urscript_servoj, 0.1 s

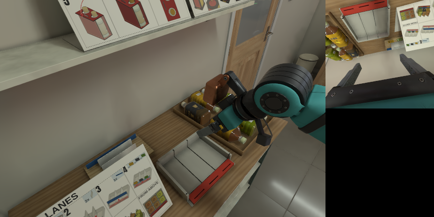R joints 9 -26 98 -6 72 8, 474 -89 389, 57 -19 -80, 31 95 -1, 110. Camera 392 309 769, 43 -65 -63, -86 -50 -7
servoj([0.1614, -0.4486, 1.7022, -0.0996, 1.2528, 0.1483])
rq_move(0)

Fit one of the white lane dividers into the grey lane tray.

servoj([0.1416, -0.4504, 1.7053, -0.1086, 1.2431, 0.1706])
